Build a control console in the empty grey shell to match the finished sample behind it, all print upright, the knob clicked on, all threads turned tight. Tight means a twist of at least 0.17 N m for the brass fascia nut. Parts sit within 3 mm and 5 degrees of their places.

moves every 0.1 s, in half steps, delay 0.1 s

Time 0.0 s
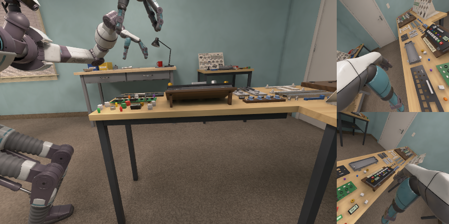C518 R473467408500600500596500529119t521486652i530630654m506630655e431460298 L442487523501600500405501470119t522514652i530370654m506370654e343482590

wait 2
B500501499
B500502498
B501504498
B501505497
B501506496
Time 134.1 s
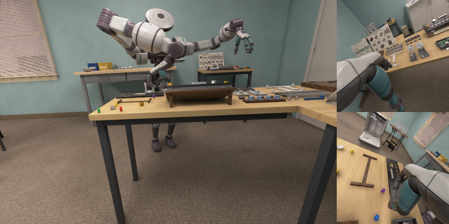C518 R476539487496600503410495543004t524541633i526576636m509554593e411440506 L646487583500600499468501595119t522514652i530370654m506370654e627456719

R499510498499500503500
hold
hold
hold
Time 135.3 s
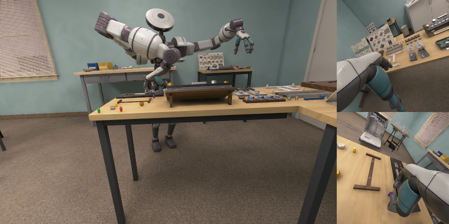C518 R471547484495600502410495543011t524536633i526581636m509554593e409444506 L646487583500600499468501595119t522514652i530370654m506370654e627456719

R500508500e509498499
R501502502
hold
hold
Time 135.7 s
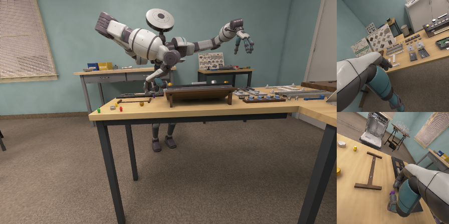C518 R471549484495600502410495543011t524536633i526581636m509554593e409444505 L646487583500600499468501595119t522514652i530370654m506370654e627457719

Rt500503500i500498500
Rt501506500i501494500
hold
Rt500503500i501494500
Rt500501500i501495500
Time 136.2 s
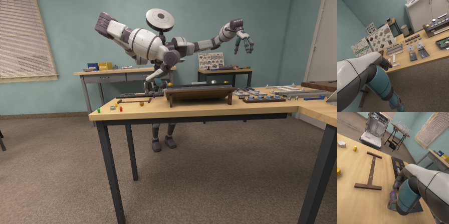C518 R471549484495600502410495543004t524541633i527576636m509554593e409444505 L646487583500600499468501595119t522514652i530370654m506370654e627457719

Rt499501500i500495500
Rt500502500i501495500
Rt500504500i501495500
Rt500504500i501495500
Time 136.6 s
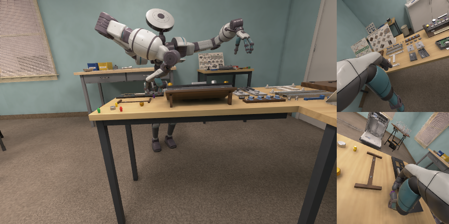C518 R471549484495600502410495543000t524542633i527570636m509554593e409444505 L646487583500600499468501595119t522514652i530370654m506370654e627457719

Rt500501500i500499500
Rt500502498i500497497m500500499
Rt501504497i501495496m500500496
Rt501507496i501493495
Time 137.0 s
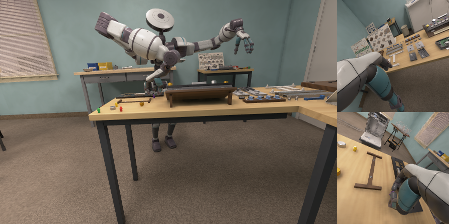C518 R471549484495600502410495543000t524543634i528568636m509554593e409444505 L646487583500600499468501595119t522514652i530370654m506370654e627457719

Ri501493497m500500496
Rm500500496
Rm500500496
Rt500506497m500500496
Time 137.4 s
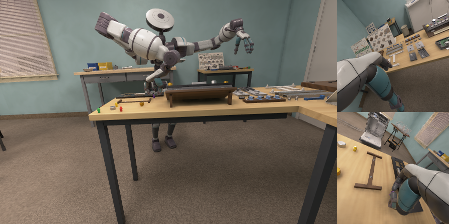C518 R471549484495600502410495543000t524543633i527568636m509554588e409444505 L646487583500600499468501595119t522514652i530370654m506370654e627457719

R500498500t500504499i501496498m500500496
R500490500m500500496
R500476500m500501497
R506448501t500504498m500501499
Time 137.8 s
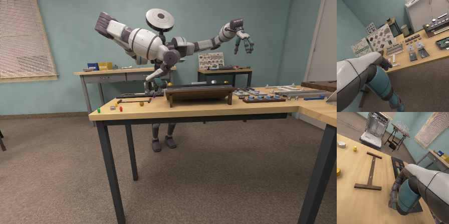C518 R471548484495600502410495543000t524543634i528568636m509554582e409444506 L646487583500600499468501595119t522514652i530370654m506370654e627457719

R518426505501500502500
R547432515e536464505
R579452524502500503500
R598478528503498505500t501505497i501495497m500500499
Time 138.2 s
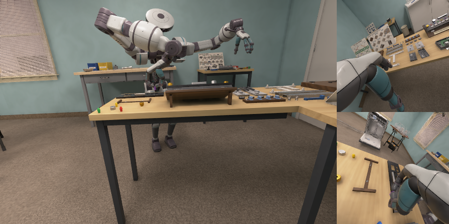C518 R476535485495600502410495543000t524543634i528568636m509555581e411437507 L646487583500600499468501595119t522514652i530370654m506370654e627457719

R605494531t501506497m500500498
R604502534502498503500i501494497e600506498
R604502534t501507497i501493496e601506503
R606500533501498502500e603512506
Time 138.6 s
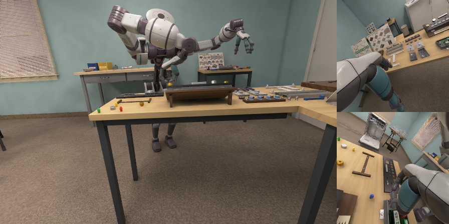C518 R495532491492600504410491542000t524543634i528568636m509555580e432437506 L646487583500600500468500595119t522514652i530370654m506370654e627457719

R606502533502498503500m500500499e601518510
R603510532e603522513
R595522530e589526515
R565540521500498500500e570534510
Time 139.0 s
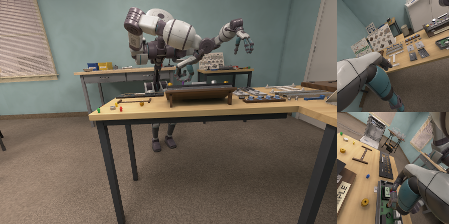C518 R521532499489599505409488540000t524543634i527568636m509555579e454441508 L646487583500600500468500595119t522514652i530370654m506370654e627457719

R534552509
R511542503
R500524500
hold
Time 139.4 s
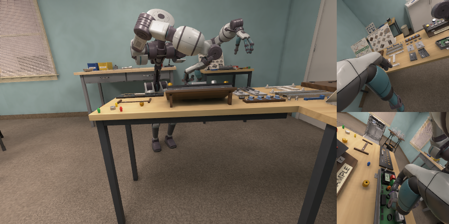C518 R531541502488599505409487540000t524543634i527568636m509555579e465448509 L646487583500600500468500595119t522514652i530370654m506370654e627457719

Rt500505497i501495497
Rt500503498i501496498m500500501
Rm500500502
hold
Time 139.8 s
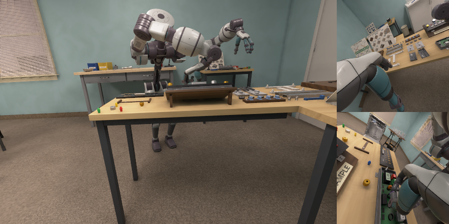C518 R530542502489599505409488540000t524543634i527568636m509555579e465448509 L646487583500600499468501595119t522514652i530370654m506370654e627457719

Rm500500502
hold
R501504502503500501500
R501506502504500500500
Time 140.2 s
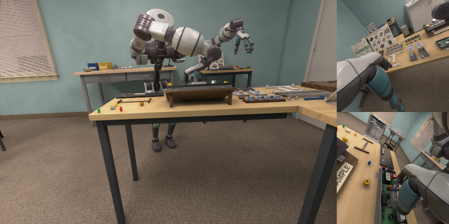C518 R530542502489599505409488540000t524543633i528568636m509555581e465448509 L646487583500600499468501595119t522514652i530370654m506370654e627457719

R500506500
R499504498
R500504500
R500504500
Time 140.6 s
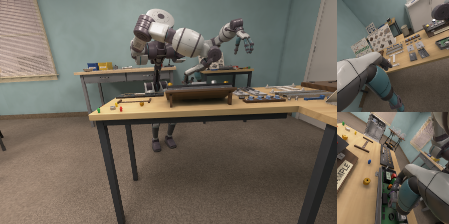C518 R530544502489599507409487539000t524543633i528568636m509555581e465450509 L646487583500600499468501595119t522514652i530370654m506370654e627457719

R500504500
hold
R500504500
R500504500
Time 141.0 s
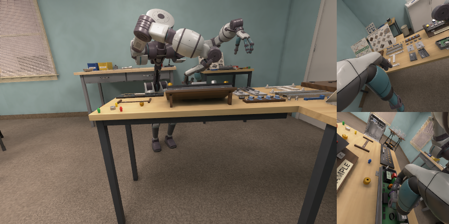C518 R530544502489599507409487539000t524543633i528568636m509555581e465450509 L646487583500600499468501595119t522514652i530370654m506370654e627457719

R500504500
R500504500
R500506500
hold
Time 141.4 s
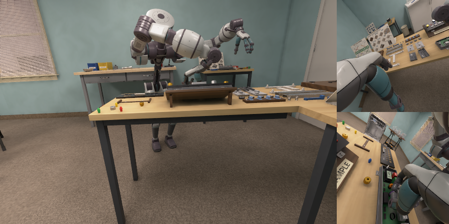C518 R530545502489599507409487539000t524543633i528568636m509555581e465451509 L646487583500600499468501595119t522514652i530370654m506370654e627457719

R500502500
hold
hold
Rt500502499i500498499
Rt500500501i500499500
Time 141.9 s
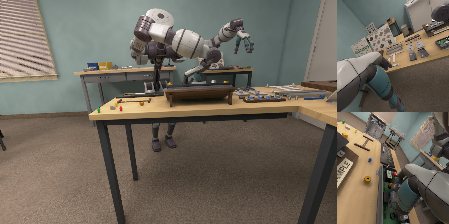C518 R530546502489599507409487539000t524543633i528568636m509555581e465451509 L646487583500600499468501595119t522514652i530370654m506370654e627457719

Rt500499500i500501500
hold
Rt500498500i500502500
Rt500497500i499504500m500500502
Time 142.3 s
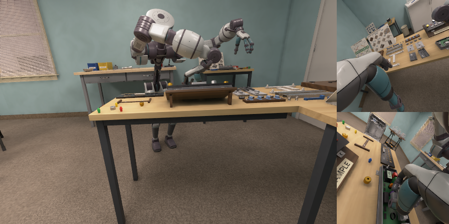C518 R530546502489599507409487539000t524542634i528568636m509555581e465451509 L646487583500600499468501595119t522514652i530370654m506370654e627457719

Rt500496500i499507500m500499506
Ri499506499m500499508
Rt500500499m500500507
Rt500502500m500500505
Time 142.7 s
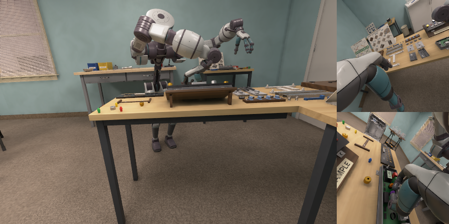C518 R530546502489599507409487539005t524539634i527575636m509554587e465451509 L646487583500600499468501595119t522514652i530370654m506370654e627457719

R500494500m500500503
R500482500m500500502
R491468494
R474458485m500500501
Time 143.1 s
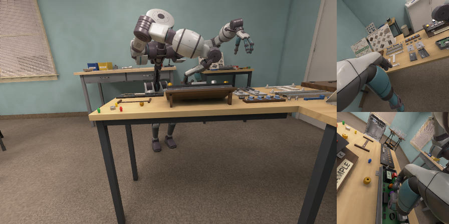C518 R530544502489599507409487539004t524540634i526576635m509554592e465450509 L646487583500600499468501595119t522514652i530370654m506370654e627457719

R450462473499502498500e448466492
R423478456e426472487
R404490445e415482485
R397500442500500500500e411492485
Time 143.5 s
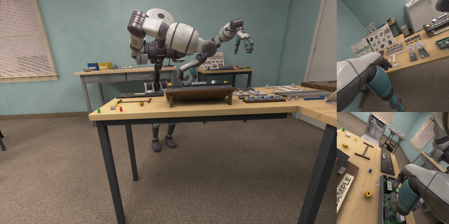C518 R523537498490599506409489540004t524541634i526576635m509554593e454444507 L646487583500600499468501595119t522514652i530370654m506370654e627456719

R396500440499502498500e409486491
R396500440499502498500
R397498442
R394500441497500499500
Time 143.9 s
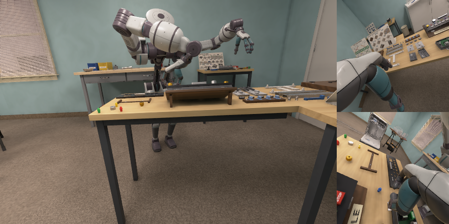C518 R497537483492599506409490541004t524541634i526576635m509554593e434442505 L646487583500600499468501595119t522514652i530370654m506370654e627457719

R394502441497502499500e419494503
R396500440497502499500e424492507
R397500442497502499500e427498508
R397502442497502499500e428502510
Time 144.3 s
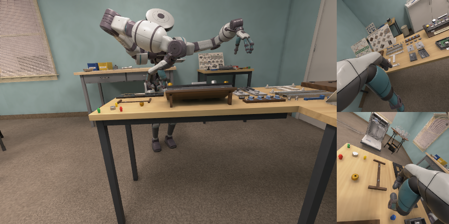C518 R474537471493600505410492542004t524541634i526576635m509554593e415441506 L646487583500600499468501595119t522514652i530370654m506370654e627457719

R396500440497500499500e432500512
R396500440497500499500e435504513
R396500440e442504513
R397502442497502499500e448508511
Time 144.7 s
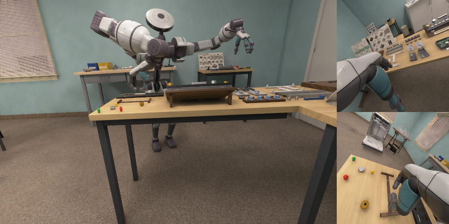C518 R451537458495600504410493543004t524541634i526576635m509554593e400442508 L646487583500600499468501595119t522514652i530370654m506370654e627457719

R410504448e455508512
R426510457497500499500e467512507
R451514471e481512503
R478516488e493508500
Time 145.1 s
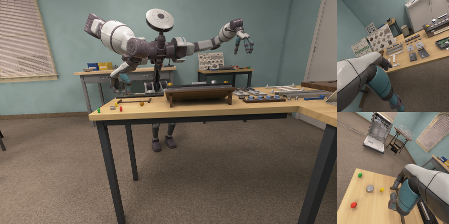C518 R431538447496600503410495544004t524541634i526576635m509554593e390444510 L646487583500600499468501595119t522514652i530370654m506370654e627457719

R498512497
hold
hold
R502500499
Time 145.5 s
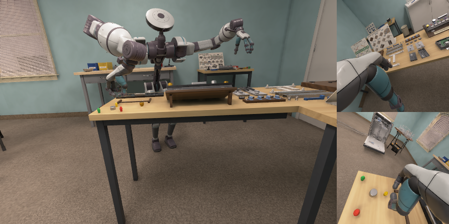C518 R428541445496600503410495544004t524541634i526576635m509554593e389445510 L646487583500600499468501595119t522514652i530370654m506370654e627456719

hold
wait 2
R495506496t500496500i499504500
R490516492t500495500i499505500
R489528490
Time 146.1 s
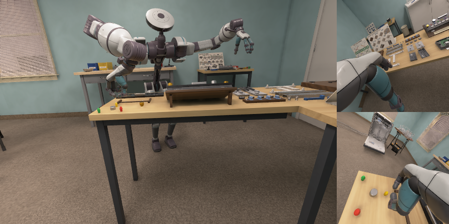C518 R428541445496600503410495543005t524540634i526577635m509554593e389445510 L646487583500600499468501595119t522514652i530370654m506370654e627456719

R489536490
R493532493498500501500
R498520497
R500508500
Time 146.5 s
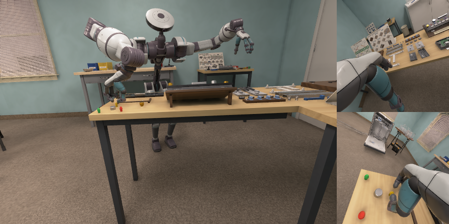C518 R426548443495600503410495544011t524536634i526581635m509554593e390449509 L646487583500600499468501595119t522514652i530370654m506370654e627456719

hold
hold
Rt500505500i500496500
Rt500506500i500495500
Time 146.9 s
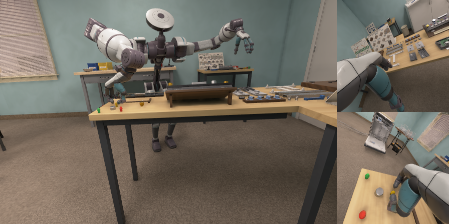C518 R426549443495600502410495544011t524536634i526581635m509554593e390450509 L646487583500600499468501595119t522514652i530370654m506370654e627456719

hold
Ri500495500
Ri500495500
Rt500502500i500495500
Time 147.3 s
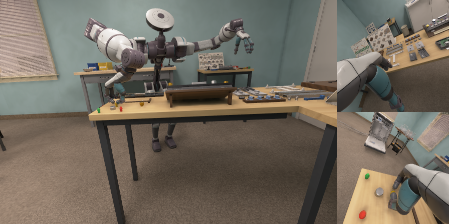C518 R426549443495600502410495544003t524541634i526576635m509554593e390450509 L646487583500600499468501595119t522514652i530370654m506370654e627456719

Rt500503500i501495500
Rt500504500i501495500
Rt500504500i500495500
Rt500500499i500499500
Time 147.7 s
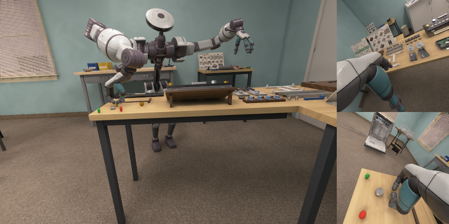C518 R426549443495600502410495544000t524544634i527569636m509554593e390450509 L646487583500600499468501595119t522514652i530370654m506370654e627456719

Rt501502498i501497498m500500499
Rt501505497i501495496m500500496
Rt501507497i501494496
Rm500500496
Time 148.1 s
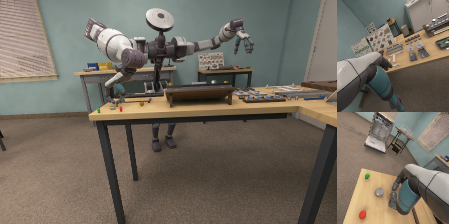C518 R426549443495600502410495544000t524544634i527569636m509554590e390450509 L646487583500600499468501595119t522514652i530370654m506370654e627456719

Ri502493497m500500496
Rm500500496
Rm500500496
hold
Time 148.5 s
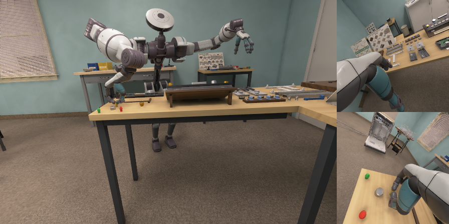C518 R426549443495600502410495544000t524544634i528569636m509554586e390450509 L646487583500600499468501595119t522514652i530370654m506370654e627456719

Ri500493496m500500496
R500494500
R500484500m500500496
R503462501
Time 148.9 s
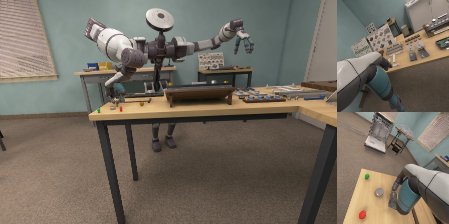C518 R426548443495600502410495544000t524544634i527569636m509554581e390449509 L646487583500600499468501595119t522514652i530370654m506370654e627456719

R508436505t501508496m500501498e498466508
R526428515e505458508
R554440530501498502500
R578464541
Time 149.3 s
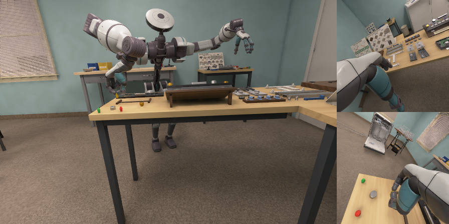C518 R430535445495600502410495543000t524544634i527569636m509555579e389443511 L646487583500600499468501595119t522514652i530370654m506370654e627457719

R588488546
R591498547504500502500e554492488
R592502549e558494487
R593500550501500502500e556496488
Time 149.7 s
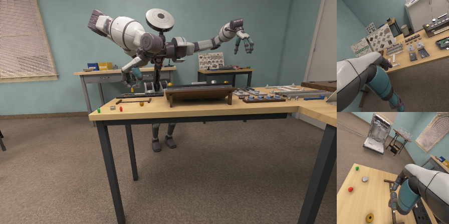C518 R449532455493600503410493542000t524544634i527569636m509555579e398440509 L646487583500600500468500595119t522514652i530370654m506370654e627457719

R593500550e561498488
R592500549503500501500e566498489
R592502549e566498492
R594502547503500501500
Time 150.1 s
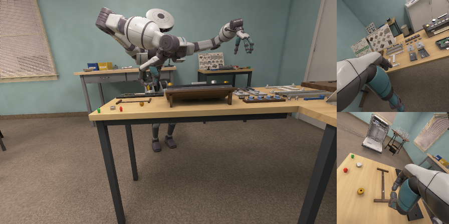C518 R469532466492600503410492542000t524544634i527569636m509555579e411438507 L646487583500600500468500595119t522514652i530370654m506370654e627457719

R592502549
R593502550501498502500
R592500549e575500500
R592500549
